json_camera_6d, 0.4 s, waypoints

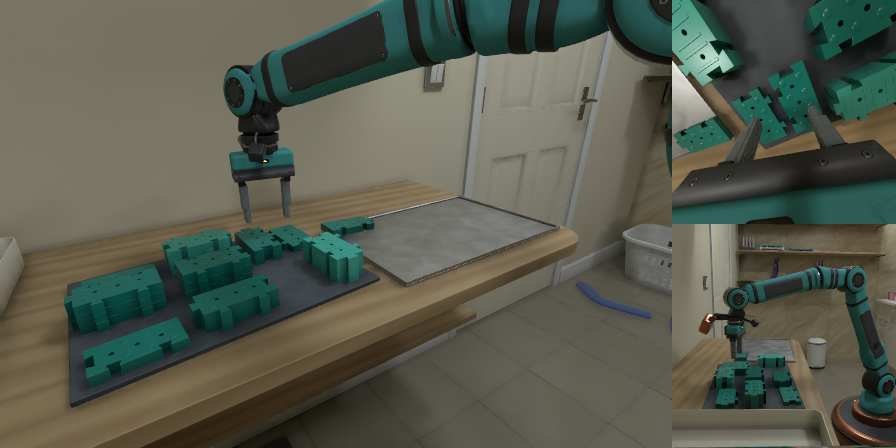R -134 -21 705, 3 93 36, -94 15 -32, 65. Camera 316, -2 -93 -36
{"arm": {"position": [-0.134, -0.021, 0.705], "rotation": [0.353, 0.330, -0.876, -0.935, 0.154, -0.319], "gripper": 0.065}}

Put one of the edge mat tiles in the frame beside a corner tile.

{"arm": {"position": [-0.157, -0.005, 0.696], "rotation": [0.553, 0.288, -0.782, -0.833, 0.217, -0.509], "gripper": 0.065}}
